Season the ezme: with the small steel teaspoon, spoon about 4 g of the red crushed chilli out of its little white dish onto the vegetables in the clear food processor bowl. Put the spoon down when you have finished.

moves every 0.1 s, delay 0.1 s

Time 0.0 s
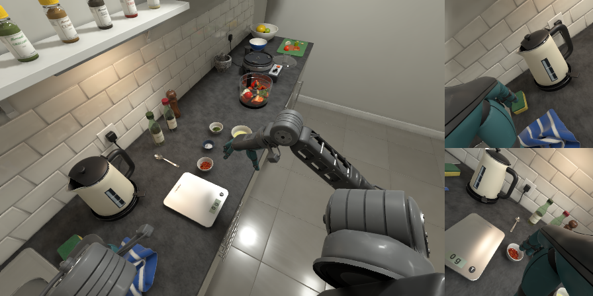C550 R517635345500600500410500544096t515488623i521606624m504606625r487607622e609628297 L438626270501600500589499455096t515512623i521394624m504394625r487393622e421586176 E437550

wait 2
Ri501500500r500489501
Ri502500500m501500500r500458494
Ri502500500m502500500r502437467
Rm502500500r503450448
Rr502479458
Rr501496480
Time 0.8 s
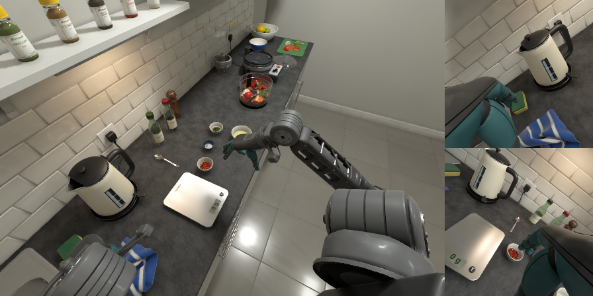C550 R517635345500600500410500544096t515488623i523606624m506606625r490540580e609628297 L438626270501600500589499455096t515512623i521394624m504394625r487393622e421586176 E437550

Rr500499493
Rt500501500i500499500m500499500r500500495
R497501502500499500500t500505501i500495501m500495500r500501496
R493504505500498500500
R486507511500496500500m501500500
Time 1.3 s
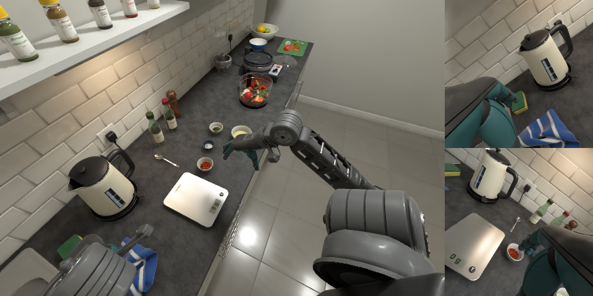C550 R516636345500600500410500543096t515491624i523602625m506603625r490540567e608628298 L438626270501600500589499455096t515512623i521394624m504394625r487393622e421586176 E437550

R479511517500494500500t500507502i500496501m500499501r500500499
R471515523500491500500t500501500i501499500m500498500r500499500
R464519528500489501500r500499500
R461522530500489501500r500500501
R462524529500489500500i500501500r500501500
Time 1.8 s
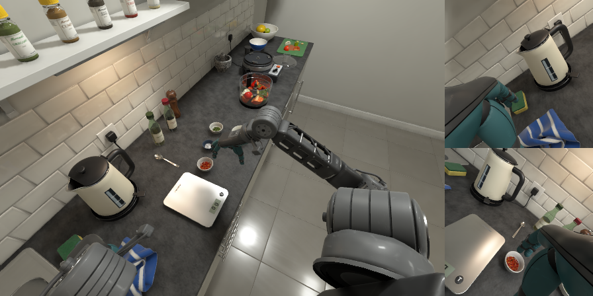C550 R502644356500600500404500530091t515494624i524599625m506600625r490540566e599625315 L438626270501600500589499455096t515512623i521394624m504394625r487393622e421586176 E437550

R466525526501490500500
R470527522501492501500
R476527517501493501500
R481524512500495501500
R487518508500497501500
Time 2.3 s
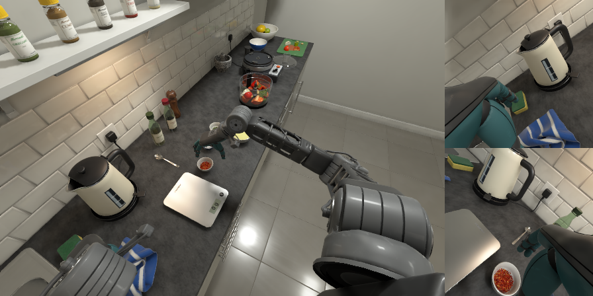C550 R486657368501600500401501514092t515494624i524600625m506600625r490541566e588623326 L438626270501600500589499455096t515512623i521394624m504394625r487393622e421586176 E437550

R492513505500498501500
R496508502
hold
hold
R500501500
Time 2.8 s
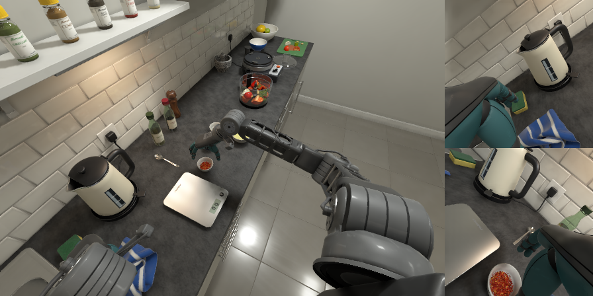C550 R483662370500600500401500512092t515494624i524600625m506600625r490541566e585624326 L438626270501600500589499455096t515512623i521394624m504394625r487393622e421586176 E437550

R499505501
R498510501
R497518501
R497524502
R497526502
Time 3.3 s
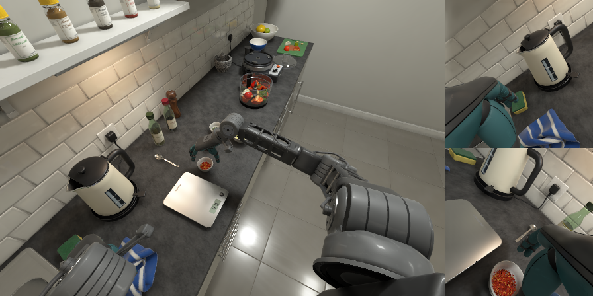C550 R482669370500600500401500512092t515494624i524600625m506600625r490541566e584626325 L438626270501600500589499455096t515512623i521394624m504394625r487393622e421586176 E437550

R498522501
R499516500
R499510500
R499505500
hold
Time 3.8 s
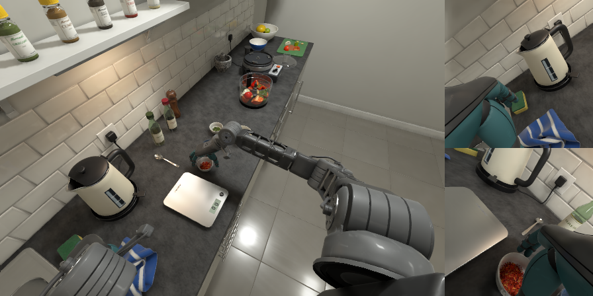C550 R481676370500600500401500512092t515494624i524600625m506600625r490541566e582628324 L438626270501600500589499455096t515512623i521394624m504394625r487393622e421586176 E437550

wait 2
Rt500506500i500495500m500495500
hold
Rt500506500i500496500m500495500
Rt500506500i500496500m500495500
Rt500506500i500495500m500495500
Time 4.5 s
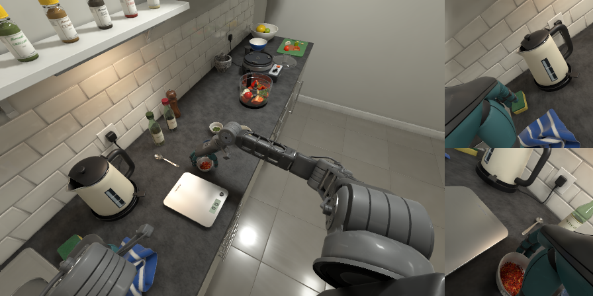C550 R481676370500600500401500512080t515500624i524595626m506595625r490541566e582628324 L438626270501600500589499455096t515512623i521394624m504394625r487393622e421586176 E437550

Rt500506500m500495500
Rt500506500i500496500m500495500
Rt500505500i500495500m500495500
Rt500505500m500495500
Rt500500501i500495500m500499500
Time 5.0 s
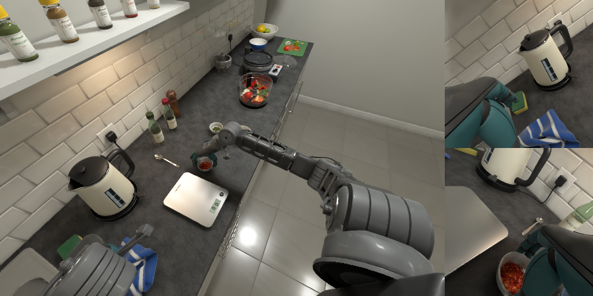C550 R481676370500600500401500512064t515508624i524587625m506587625r490541566e582628324 L438626270501600500589499455096t515512623i521394624m504394625r487393622e421586176 E437550

Rt500501500i499500500
Rt500507500i500498500m500497500r500500499
Rt501514499i500496500m500495499r500500497
Rt501516499i500493500m500493499
Rm500492499r500500497
Ri499492500m500491499r500500497
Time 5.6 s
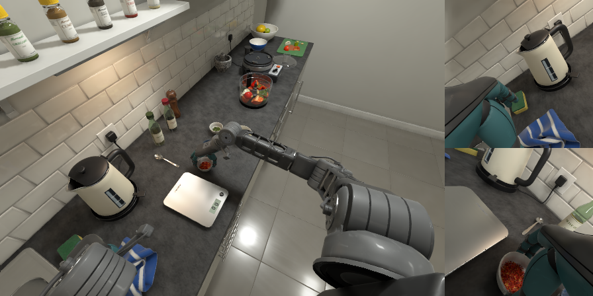C550 R481676370500600500401500512061t515511624i524586625m506587625r490541563e582628324 L438626270501600500589499455096t515512623i521394624m504394625r487393622e421586176 E437550

Rt500514499
Rr500500497
hold
R500498500r500501497
R500496500
R500492500
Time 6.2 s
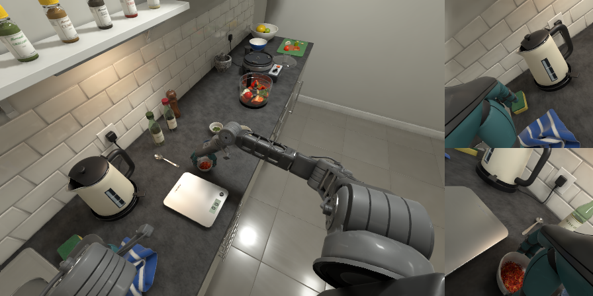C550 R481676370500600500401500512061t515511624i524586626m506586625r490541558e582628324 L438626270501600500589499455096t515512623i521394624m504394625r487393622e421586176 E437550

R500488500r500501498
R499484497
R498483493
R497484486
R495487478
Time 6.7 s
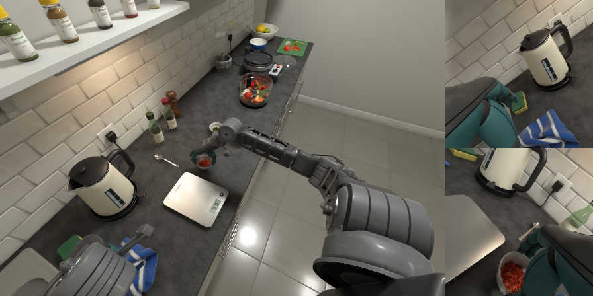C550 R481669368500600500401500512061t515511624i524586626m506586625r490542556e584626325 L438626270501600500589499455096t515512623i521394624m504394625r487393622e421586176 E437550

R493492471
R491497466
R491500463
R491502462
R492503465
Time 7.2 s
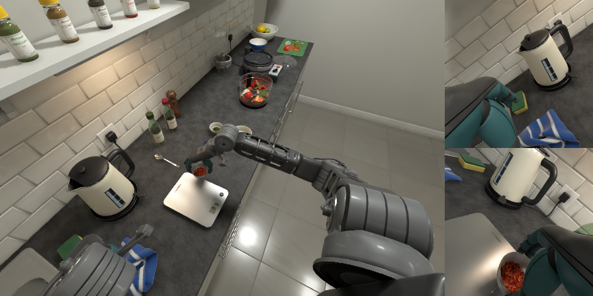C550 R477666354500600500401500512060t515511624i524586626m506586625r490542556e585628322 L438626270501600500589499455096t515512623i521394624m504394625r487393622e421586176 E437550

R493503470
R495502477
R497502485
R498501492
R499500497
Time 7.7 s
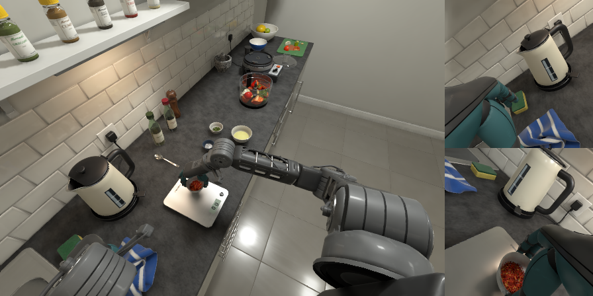C550 R474668339500600500401500512060t515511624i524586626m506586625r490542556e585631318 L438626270501600500589499455096t515512623i521394624m504394625r487393622e421586176 E437550

hold
hold
R500501500
R500503500
R500506500
R500508500
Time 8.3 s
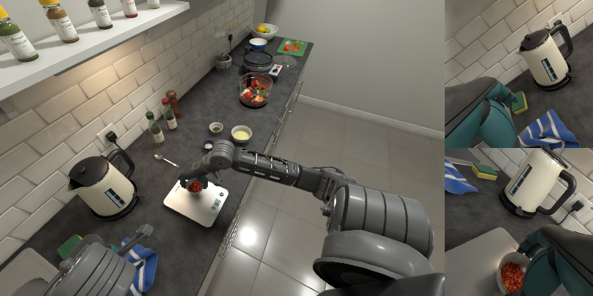C550 R474668339500600500401500512060t515511624i524586626m506586625r490542556e585632318 L438626270501600500589499455096t515512623i521394624m504394625r487393622e421586176 E437550

R500508500
R500507500
R500506500
R500504500
hold
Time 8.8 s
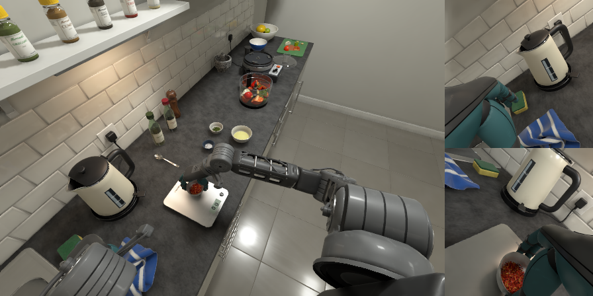C550 R474672339499600500401500512060t515510624i524586626m506586625r490542556e585632317 L438626270501600500589499455096t515512623i521394624m504394625r487393622e421586176 E437550

hold
Rt500508500i500496500m500496500
Rt501500500i500501500m500500501
Rt500498500i500502500m500502500
Rt500496500i500504500m500504500
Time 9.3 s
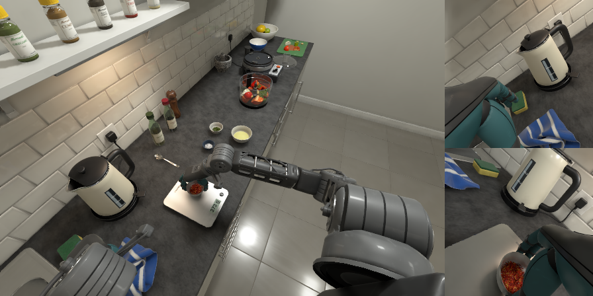C550 R474672339500600500401500512063t515509625i524586626m506587626r490542556e585632317 L438626270501600500589499455096t515512623i521394624m504394625r487393622e421586176 E437550

Rt500488500i500510500m500510499r500499502
Ri500508500m500508500r500499505
Rt500493500r500499506
Rr500499506
Rr500499505
